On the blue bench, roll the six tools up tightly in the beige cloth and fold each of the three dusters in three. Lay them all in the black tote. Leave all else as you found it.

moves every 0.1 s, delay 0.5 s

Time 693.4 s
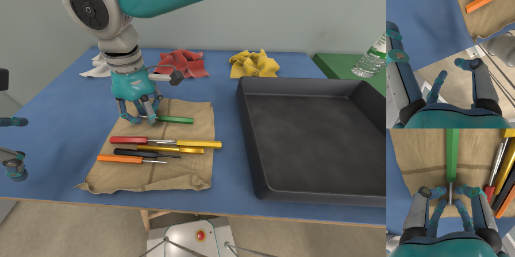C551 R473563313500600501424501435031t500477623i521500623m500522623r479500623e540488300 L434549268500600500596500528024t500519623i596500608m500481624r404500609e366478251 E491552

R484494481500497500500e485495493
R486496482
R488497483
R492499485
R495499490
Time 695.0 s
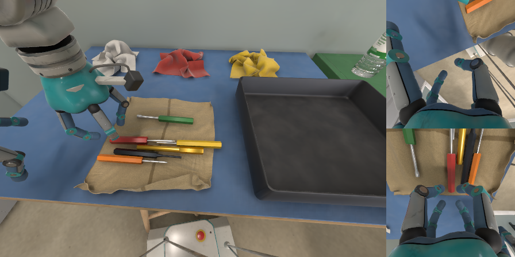C551 R459557297500600500427500431035t500476623i524500623m500524623r476500623e529485295 L434549268500600500596500528024t500519623i596500608m500481624r404500609e366478251 E491552

R504509500
R502508500
R501507500
R500505499
R500502499
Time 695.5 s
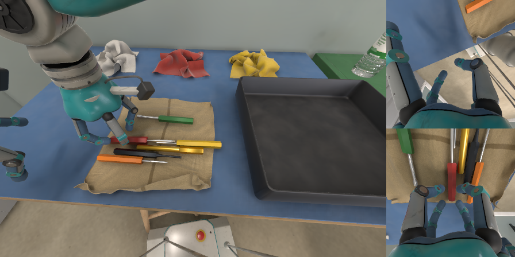C551 R463562297500600500427500431035t500476623i524500623m500524623r476500623e531488295 L434549268500600500596500528024t500519623i596500608m500481624r404500609e366478251 E491552

hold
hold
Rt500506500i495500500m500494500r505500500
hold
Rt500506500i495500500m500494500r505500500
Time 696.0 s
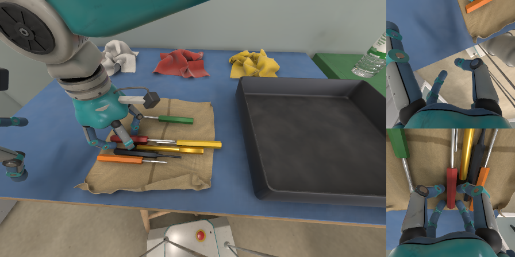C551 R463566297500600500427500431035t500476623i524500623m500524623r477500623e531490295 L434549268500600500596500528024t500519623i596500608m500481624r404500609e366478251 E491552

Ri499500500m500499500r501500500
Rt500510495i486500494m500486493r513500494
Rt500518490i474500486m500474485r525500486
Rt500524486i467500479m500467478r532500479
Rt500519489i473500482m500474482r526500483
Rt500511494i483500488m500482489r517500489
Rt500505498i490500494m500489495r510500495
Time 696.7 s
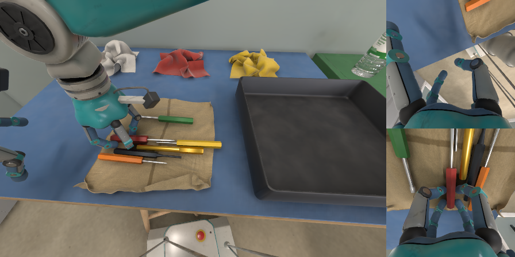C551 R463566298500600500427500431025t500481624i520500624m500520624r480500623e531490295 L434549268500600500596500528024t500519623i596500608m500481624r404500609e366478251 E491552

Rt500500501i497500500m500497500r503500500
Rt500501500i496500499m500496499r504500499
Rt500503499i494500498m500494498r505500498
Ri493500496r507500496
Rt500497503i504500504m500504504r496500504
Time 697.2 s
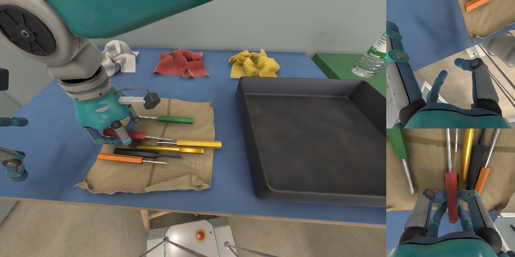C551 R463566297500600500427500431000t500494618i506500617m500505617r494500617e531490295 L434549268500600500596500528024t500519623i596500608m500481624r404500609e366478251 E491552

Rt500499503i502500504m500502504r497500504
Rt500500502i501500503m500500503r499500503
Rt500503501i496500501m500497501r503500501
Rt500499500i495500500m500495500r504500500
Ri500500499m500494500r505500500
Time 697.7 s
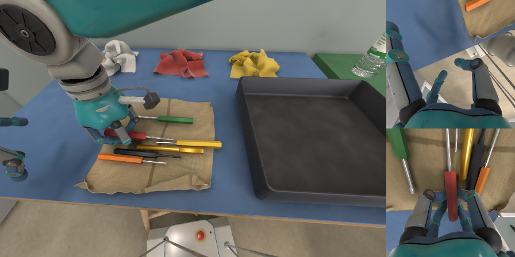C551 R463566297500600500427500431003t500491621i508500620m500507620r492500620e531490295 L434549268500600500596500528024t500519623i596500608m500481624r404500609e366478251 E491552

Rm500493502r506500500
Ri501500499m500492501r507500501
Rm500494500r509500501
R501502500t500504498i495500498m500492496r513500496
R501501500t500512493i483500490m500477486r522500484
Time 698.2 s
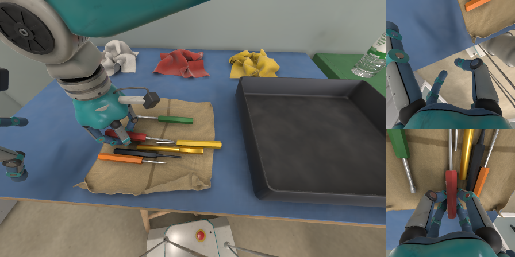C551 R463566297500600500427500431004t500490623i509500624m500507624r492500624e531490295 L434549268500600500596500528024t500519623i596500608m500481624r404500609e366478251 E491552

R501499501t500519488i473500481m500464474r532500472
R502495503t500519487i472500478m500461469r534500468
R503493504500501500500m500462469r533500470
R503494505
R502496505501501500500
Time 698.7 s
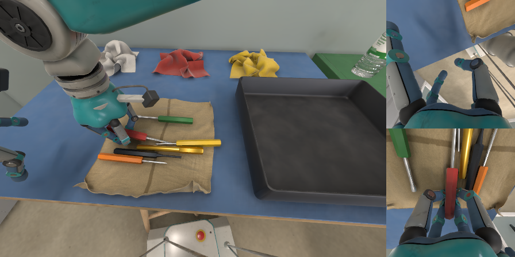C551 R463565297500600500428500431002t500490622i509500623m500506627r493500627e532490295 L434549268500600500596500528024t500519623i596500608m500481624r404500609e366478251 E491552

R501496503
R501497502500501500500
hold
hold
hold
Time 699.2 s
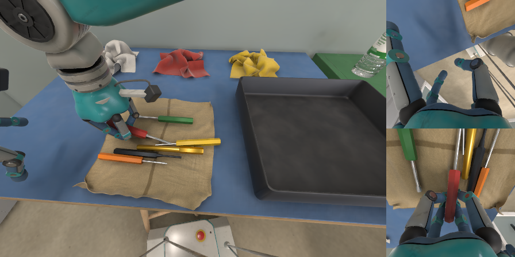C551 R464563300500600500427500432000t500495620i506500621m500504627r495500625e533489296 L434549268500600500596500528024t500519623i596500608m500481624r404500609e366478251 E491552

R500500499500502500500
R500501500500504500500
R500503500500506500500
R500504500500507500500
R500503500500507500500
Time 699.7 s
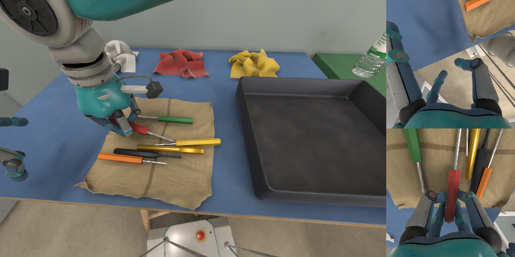C551 R465563301500600500426500433000t500495620i506500621m500504627r495500625e533489296 L434549268500600500596500528024t500519623i596500608m500481624r404500609e366478251 E491552

R500501500500505500500
R500500500
hold
hold
hold
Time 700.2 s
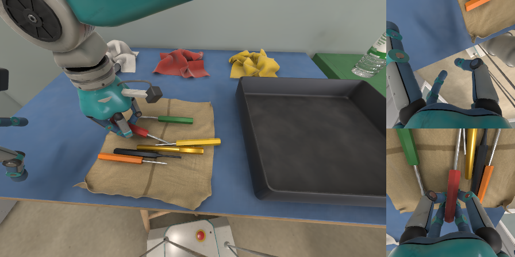C551 R465565301500600500420500440000t500495620i506500621m500504627r495500625e533490296 L434549268500600500596500528024t500519623i596500608m500481624r404500609e366478251 E491552

hold
hold
hold
Rt500513491i477500482m500467474r529500475
Rt500501498i492500493m500486488r512500489
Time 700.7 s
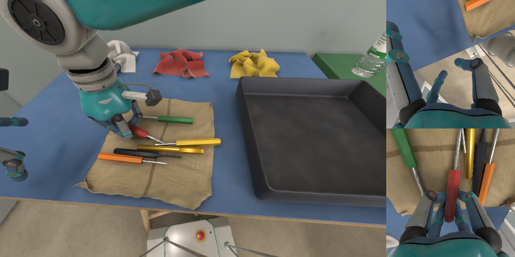C551 R464565301500600500418500443000t500495620i506500621m500504627r495500625e533490296 L434549268500600500596500528024t500519623i596500608m500481624r404500609e366478251 E491552

Rt500487502i510500500m500511496r490500497
Rt500482503i517500502m500523499r482500499
Rt500484503m500519498
Ri511500502m500513500
Rt500497500
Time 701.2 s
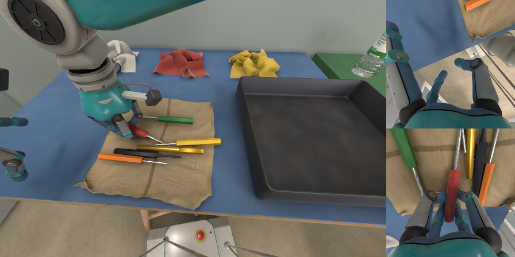C551 R464565301500600500418500443000t500495620i506500621m500504626r494500624e533490296 L434549268500600500596500528024t500519623i596500608m500481624r404500609e366478251 E491552

hold
hold
hold
hold
hold
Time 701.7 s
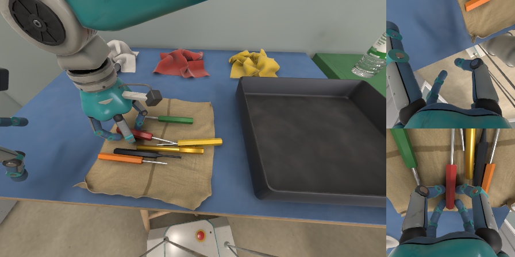C551 R465565301500600500418500443034t500476623i523500623m500523623r477500623e533490295 L434549268500600500596500528024t500519623i596500608m500481624r404500609e366478251 E491552

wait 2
R502499499
R503499499500501500500
R504499499
R505499499500501500500
R505499500
R503499500501501500500
hold
R501498499
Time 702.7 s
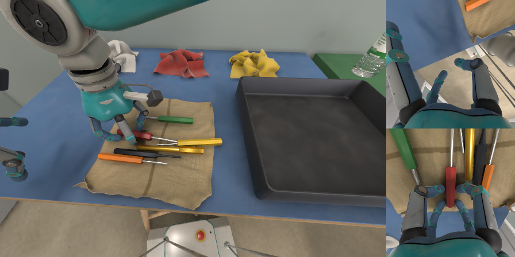C551 R465565301500600500418500443034t500476623i524500623m500523623r476500623e534491296 L434549268500600500596500528024t500519623i596500608m500481624r404500609e366478251 E491552

hold
hold
Rt500503500i496500500m500495500r504500500
Rt500504500i495500500r505500500
Rt500504500i495500500m500494500r505500500
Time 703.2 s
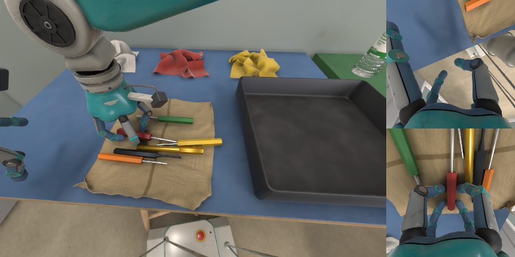C551 R467566301500600500417500445034t500476623i524500623m500523623r476500623e536491297 L434549268500600500596500528024t500519623i596500608m500481624r404500609e366478251 E491552

Rt500504501i495500500m500494500r505500500
Rt500504501i495500500m500499500r501500500
Rt500501500i497500499m500496499r503500499
Rt500507496i489500495m500487494r512500495
Rt500508496i489500495m500487495r513500495
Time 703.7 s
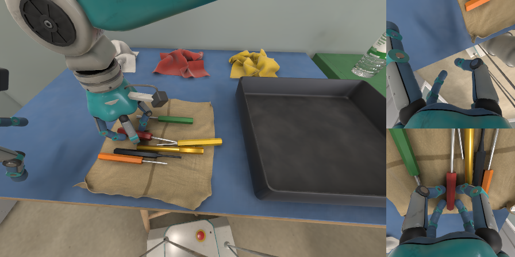C551 R467565301500600500417500445027t500479623i520500623m500520624r479500624e536490297 L434549268500600500596500528024t500519623i596500608m500481624r404500609e366478251 E491552

Rt500507497
hold
hold
hold
hold
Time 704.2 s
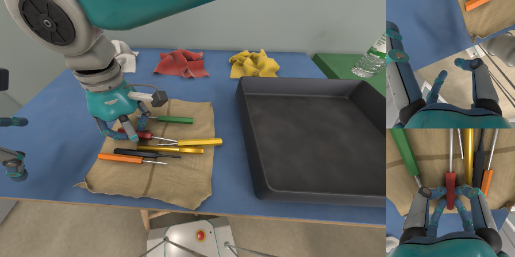C551 R467565301500600500417500444020t500483622i516500622m500516623r482500623e536490297 L434549268500600500596500528024t500519623i596500608m500481624r404500609e366478251 E491552

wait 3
R500499500
R500498500
R500496499
R500495499
R499495500
R500496500t500506497i490500495m500489494r511500495
R500497499t500507497i488500495m500487494r512500495
Rt500508497i487500494m500486493r514500494
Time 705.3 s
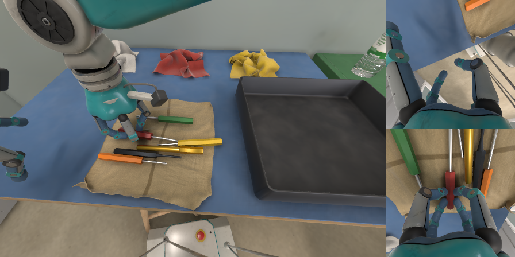C551 R467565301500600500417500444018t500484622i516500622m500515623r483500623e536490297 L434549268500600500596500528024t500519623i596500608m500481624r404500609e366478251 E491552

Rt500508496i486500493m500485492r515500492
Rt500509496i485500492m500484492r517500492
Rt500510495i483500491m500483491r518500491
R502498500500497500500i482500490m500481490r519500490
R504497500500494500500t500511494i481500489m500480489r520500489
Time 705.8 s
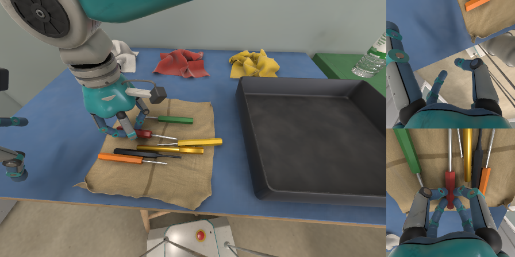C551 R467563301500600500417500445018t500484622i515500623m500515623r483500623e536489297 L434549268500600500596500528024t500519623i596500608m500481624r404500609e366478251 E491552

R506497500500493500500t500512494i480500488m500479488r521500488e505495504
R508497500500494500500t500513493i479500487m500478487r522500487
R509498499500496500500i478500486m500477486r523500486
R510500498
R510501498
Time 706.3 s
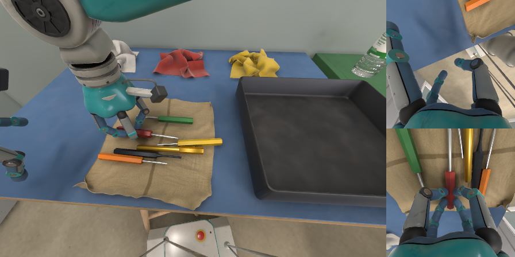C551 R468563301500600500419500441017t500485622i515500623m500515623r484500623e536489298 L434549268500600500596500528024t500519623i596500608m500481624r404500609e366478251 E491552

R509501499
R507502499500499500500
R505503499
R503503499
R501502499
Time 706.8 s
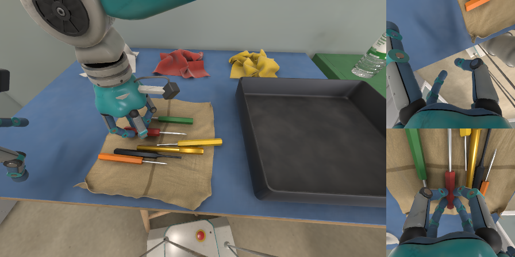C551 R472563301500600500423500436017t500485622i515500623m500515623r484500623e541488300 L434549268500600500596500528024t500519623i596500608m500481624r404500609e366478251 E491552

hold
hold
Rt500507497i488500494m500488494r512500494
Rt500499500i499500500m500499500r501500500
Rt500498500i502500500m500502500r498500500
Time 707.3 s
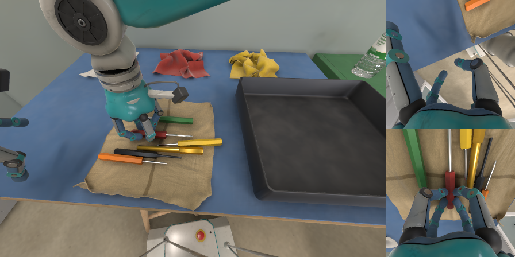C551 R475565301500600500424500435017t500485622i515500623m500515623r484500623e543489301 L434549268500600500596500528024t500519623i596500608m500481624r404500609e366478251 E491552

Rt500497500i503500500m500503500r497500500
Rt500497500i504500500m500504500r496500500
Rt500497500m500503500r497500500
Ri503500500m500503500r497500500
R500500499
Rr499500500
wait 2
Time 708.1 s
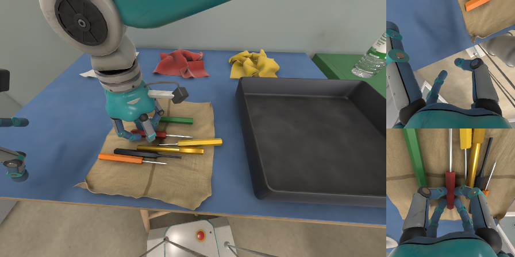C551 R475565301500600500424500435024t500481622i518500623m500518623r480500623e543489301 L434549268500600500596500528024t500519623i596500608m500481624r404500609e366478251 E491552

Rm500499500
Ri499500500
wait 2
R500492500t500499500i501500500m500501500
R502484500
R509479499500499500500i502500500m500503500r499500500
R516479497500498500500t500499501i502500500
R524485496500497500500
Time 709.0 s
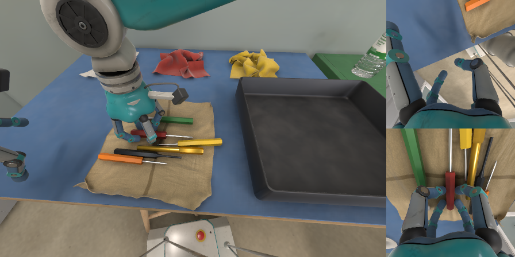C551 R475565300500600500424500435027t500479622i520500623m500520623r478500623e543490301 L434549268500600500596500528024t500519623i596500608m500481624r404500609e366478251 E491552

R529491495500497500500
R532494494500496500500i501500500
R532495494500496500500e529491508
R532497495500496499500e528493506
R531499496500497499500e527498503
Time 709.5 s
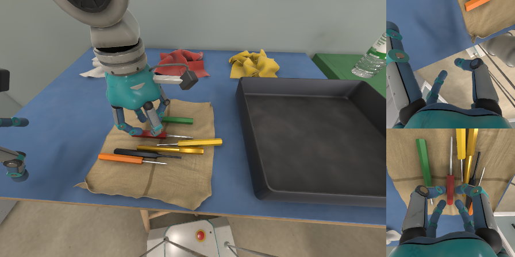C551 R481557299500600500426500433031t500478623i522500623m500522623r478500623e550485305 L434549268500600500596500528024t500519623i596500608m500481624r404500609e366478251 E491552

R529501496500498500500e528498502
R526502496500498500500
R520502497
R514501498500499500500
R508500498
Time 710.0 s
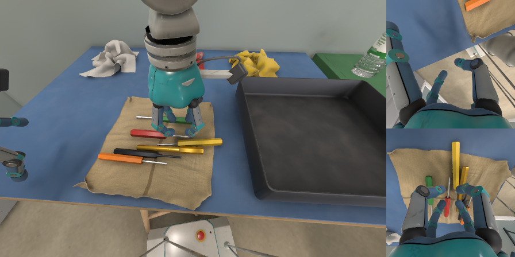C551 R499555297500600500430500428031t500478623i522500623m500522623r478500623e567482309 L434549268500600500596500528024t500519623i596500608m500481624r404500609e366478251 E491552

hold
hold
hold
R502501500t500502499i498500499m500496499r503500499
R504503500500499500500t500506498i492500497m500491497r508500497
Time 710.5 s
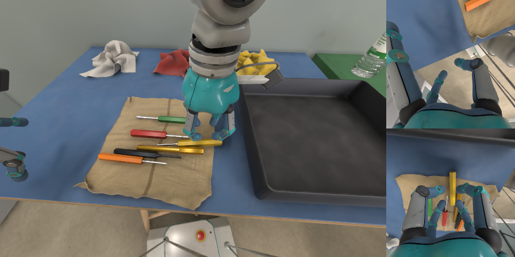C551 R508556295500600500432500427031t500478623i523500623m500522623r478500623e576481309 L434549268500600500596500528024t500519623i596500608m500481624r404500609e366478251 E491552

R506506499t500502499i498500499m500497499r502500499
R508507498500499500500t500504499i494500499m500494498r506500498
R508507498t500497502i503500502m500504502r497500502
R507506499
R505504499500499500500t500497501
R504503499
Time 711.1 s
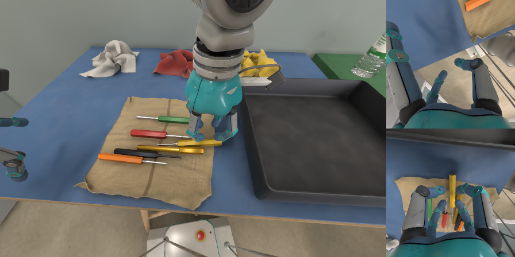C551 R510558295500600500433500426022t500482622i518500621m500517622r482500621e577482308 L434549268500600500596500528024t500519623i596500608m500481624r404500609e366478251 E491552

Rm500501500r499500500
hold
hold
R500500499
R501502499
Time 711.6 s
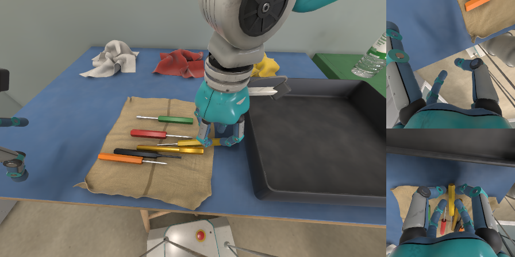C551 R513562295500600500434500425028t500479623i520500623m500520623r480500623e580484308 L434549268500600500596500528024t500519623i596500608m500481624r404500609e366478251 E491552

R501504499
R501505499
R500505499
R500504499
R500503499
hold
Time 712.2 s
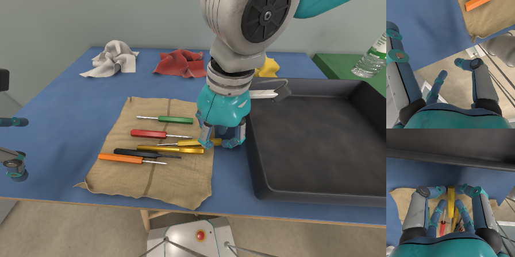C551 R514563295500600500434500425029t500479623i521500623m500521623r479500623e580485307 L434549268500600500596500528024t500519623i596500608m500481624r404500609e366478251 E491552

R500500500
hold
hold
hold
Rt500505500i495500500m500494500r505500500
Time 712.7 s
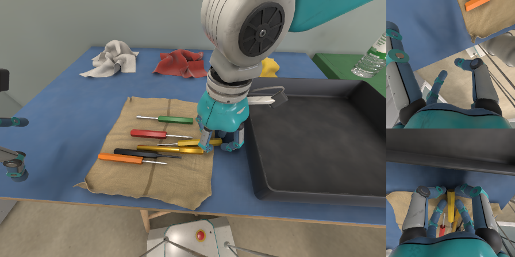C551 R514566294500600500434500425029t500479623i521500623m500521623r479500623e580486307 L434549268500600500596500528024t500519623i596500608m500481624r404500609e366478251 E491552

hold
Rt500505500i495500500r505500500
Rt500504498i495500498m500493497r506500498
Rt500511494i484500492m500483491r516500492
Rt500518490i475500485m500474484r525500485
Rt500518490i474500484m500473483r527500483
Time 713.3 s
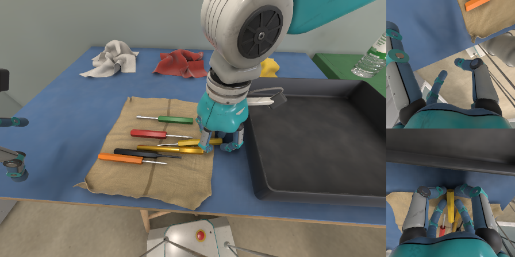C551 R514566294500600500434500425024t500481623i519500623m500519624r481500624e580486307 L434549268500600500596500528024t500519623i596500608m500481624r404500609e366478251 E491552

Rt500512494i482500490m500481490r519500490
Rt500512494i481500489m500480489r519500489
Rt500513493i480500488m500479488r520500488
Ri479500487m500478487r522500487
Rt500515492i478500486m500477486r523500486
